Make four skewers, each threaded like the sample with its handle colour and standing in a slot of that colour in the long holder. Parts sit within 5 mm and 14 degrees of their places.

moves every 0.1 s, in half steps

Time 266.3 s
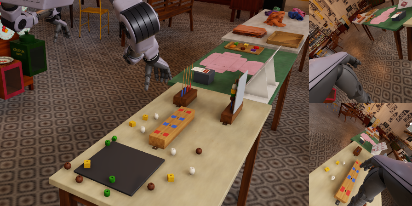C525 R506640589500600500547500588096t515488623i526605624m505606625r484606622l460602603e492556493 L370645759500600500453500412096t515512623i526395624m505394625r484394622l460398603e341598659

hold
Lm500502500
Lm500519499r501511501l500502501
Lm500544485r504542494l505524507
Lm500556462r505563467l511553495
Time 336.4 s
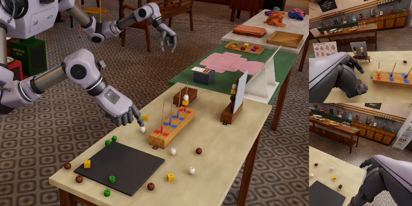C525 R485632491510593536591505460071t515488623i526604624m505544574r489540566l473538560e383623499 L521632688497593463400495494018t515476624i522431626m505456574r489460566l473462559e429623716

B494471580
B494470583
B493470583
B493470583
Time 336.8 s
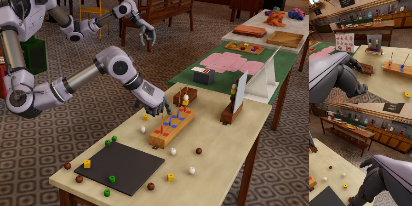C525 R505632508502593537598506480071t515488623i526604624m505544574r489540566l473538560e406623494 L498632708505593463404495473018t515476624i522431626m505456574r489460566l473462559e398623716

B494470582
B494471581
B494472577
B494474573
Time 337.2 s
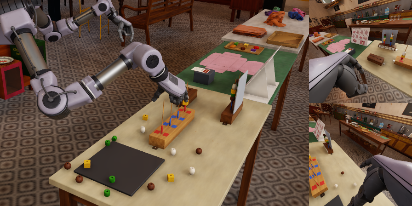C525 R522632531493593537600506504071t515488623i526604624m505544574r489540566l473538560e428623494 L468632724514593465413495452018t515476624i522431626m505456574r489460566l473462559e369623708

B495475570
B495478562
B495480554
B496483547
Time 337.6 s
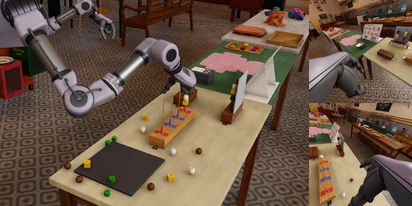C525 R531632554486593535597506524071t515488623i526604624m505544574r489540566l473538560e446623498 L440632732521593469424495435018t515476624i522431626m505456574r489460566l473462559e348623697

B497486539
B497490530
B498493520
B499496511
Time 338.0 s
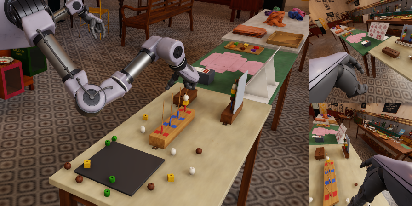C525 R534632563484593534595506531071t515488623i526604624m505544574r489540566l473538560e455623501 L429632734523593470430495429018t515476624i522431626m505456574r489460566l473462559e338623691

hold
hold
hold
hold
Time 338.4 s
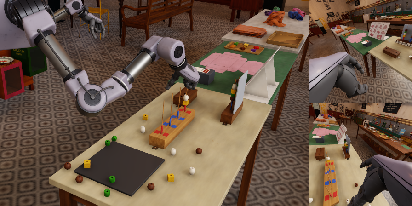C525 R534632564484593534595505532071t515488623i526604624m505544574r489540566l473538560e455623502 L428632734523593470430495429018t515476624i522431626m505456574r489460566l473462559e338623690

R496502498
R481516494500492500500
R461532489499484497500
R438550481499476497500
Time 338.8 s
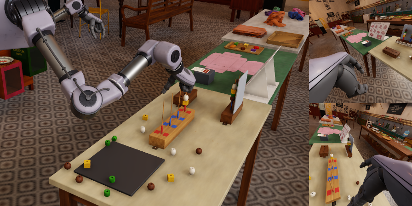C525 R529636562482593532592504539071t515488623i526604624m505544574r489540566l473538560e452622496 L428632734523593470430495429018t515476624i522431626m505456574r489460566l473462559e338623690

R423560476499470497500t500502500i499494501
R416568473499466497500t500505501i499491501
R415568475499466497500t500508501i499488501
R417566476499466497500t500509501i499489500
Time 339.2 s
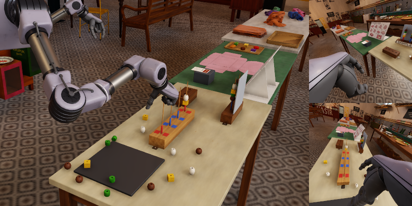C525 R511650557478594525580503559059t515494624i525593626m505544574r489540566l473538560e442614477 L428632734523593470430495429018t515476624i522431626m505456574r489460566l473462559e338623690

R413568474500466496500t500510500i499489500
R416568473500466496500t500511500i499490500
R413570474499466497500t500511500i499489500
R415568475499466497500t500511500i499489500
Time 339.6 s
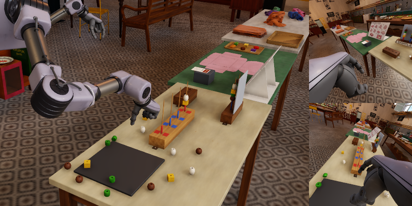C525 R493665551475595519564502577039t515507624i523580626m505544574r489540566l473538560e435604466 L428632734523593470430494429018t515476624i522431626m505456574r489460566l473462559e338623690

R417568476499466497500t500512500i500495500
R415568475499466497500t500511500i500495500
R415566475499468497500t500503500i500495499l500500499
R415566475497468497500t501514498i499481496m500500498r500501498l500500498
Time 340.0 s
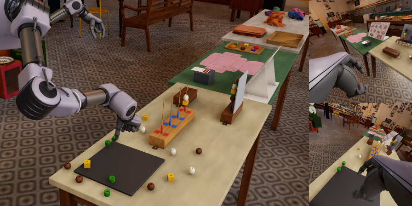C525 R475679546474596512543501590025t515517624i523572625m505544574r489540566l473538559e427604462 L428632734523593470430495429018t515476624i522431626m505456574r489460566l473462559e338623690

R413568474497466497500t500498500i500499500m500499500r500501500l500499500
R413570474497466497500t499500500m500500501l500500501
R419566475497468497500t499497501m500500501r500500501l500500501
R428556479498472499500
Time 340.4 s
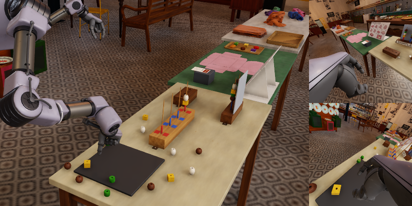C525 R457694540475597504521501598023t515519624i523572625m505544574r489541566l473538560e413612464 L428632734523593470430495429018t515476624i522431626m505456574r489460566l473462559e338623690

R443542485498476499500t500501500
R464530488498484499500
R477518492498490499500
R488508497
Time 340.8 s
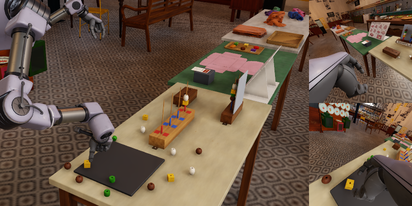C525 R450699538476597500511502599023t515520624i523573625m505544574r489541566l473538560e406617467 L428632734523593470430495429018t515476624i522431626m505456574r489460566l473462559e338623690

hold
hold
hold
R492524499500502500500
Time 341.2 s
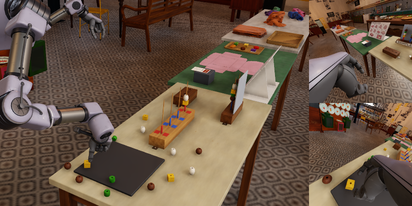C525 R449700538476597500510503599023t515520624i523573625m505544574r489541566l473538560e405617467 L428632734523593470430495429018t515476624i522431626m505456574r489460566l473462559e338623690

R481544498t500501500i500499500
R476546500502502501500t500505500i500496500
R485532500500502500500t500508500i499492500
R495518498t500511500i499490500
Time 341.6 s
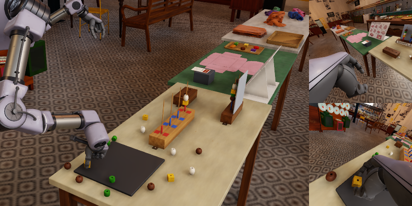C525 R445708538475597501512502599015t515525624i522567625m505544574r489541566l473538560e399623472 L428632734523593470430495429018t515476624i522431626m505456574r489460566l473462559e338623690

Rt500503500i500497500
Rt501507498i500493498m500500497r500500497l500500498
Rt501508498i500493498
Ri500492498m500500497r500500497l500500497
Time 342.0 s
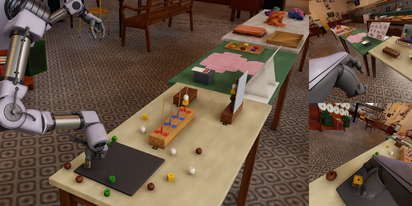C525 R445708538476597501512502599009t515529624i522564625m505544572r489541563l473538558e398623473 L428632734523593470430495429018t515476624i522431626m505456574r489460566l473462559e338623690

Rm500500497r500500497
R502496501i499492498m500500497l500500498
R504478502m500500497r500500497l500500498
R507456503500502500500m500500497r500501497l500500498
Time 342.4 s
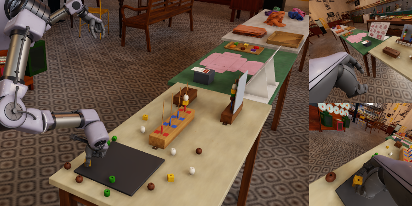C525 R446705538476597501512502599009t515529624i522563625m505544568r489541560l473538555e399622472 L428632734523593470430495429018t515476624i522431626m505456574r489460566l473462559e338623690

R527438514500506500500
R549432528500510500500t501508498m500500497r500501497l500501498
R567434541500514500500
R574440544500516500500m500500497r500501498l500501498
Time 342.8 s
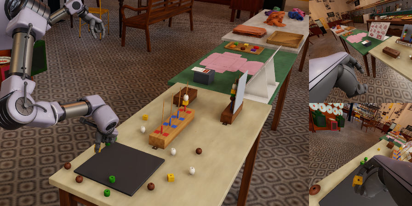C525 R457692544476597502520503598009t514529624i522563625m505544565r488542557l473538553e408617467 L428632734523593470430495429018t515476624i522431626m505456574r489460566l473462559e338623690

R576446545500518500500
R578448546500518500500
R578450546500516500500m500501499l500501499
R578452546501516498500
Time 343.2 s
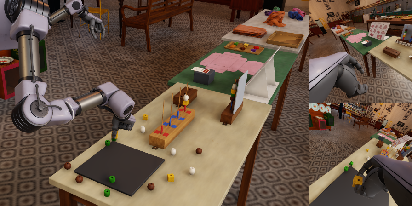C525 R473681554476597505532503595009t514530624i522563625m505544563r488543556l472539552e417622473 L428632734523593470430495429018t515476624i522431626m505456574r489460566l473462559e338623690

R580450547501518498500
R578452546500518500500
R582450548500518500500
R579450549498518499500
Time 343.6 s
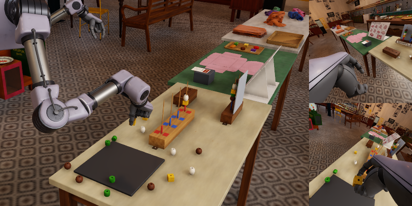C525 R490670564477597509544503590009t514530624i522563625m505545563r488543556l472540551e427630486 L428632734523593471430495429018t515476624i522431626m505456574r489460566l473462559e338623690

R579450549498518499500
R581452549498518499500
R581452549501518498500t503508499l500501499
R580454551501516498500
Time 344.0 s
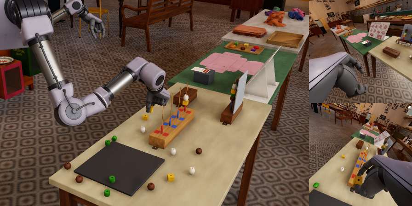C525 R507660574478597512555503583009t515529624i522563625m505545563r488543556l472540551e437636505 L428632734523593471430495429018t515476624i522431626m505456574r489460566l473462559e338623690

R578460555498518499500
R574466560498518499500
R560478557499516497500
R545490551499512497500
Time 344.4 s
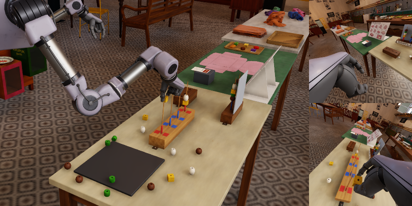C525 R521654586480597513565503576009t515529625i522563625m505545563r488543556l472541551e447636526 L428632734523593471430495429018t515476624i522431626m505456574r489460566l473462559e338623690

R529500537498508499500
R518502523
R508502510501502498500
hold
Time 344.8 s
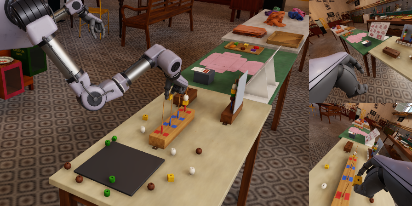C525 R525654590480597514567503574009t515529625i522563625m505545563r488543556l472541551e450635535 L428632734523593470430495429018t515476624i522431626m505456574r489460566l473462559e338623690

hold
Rt500508498
R497500501
R489502506
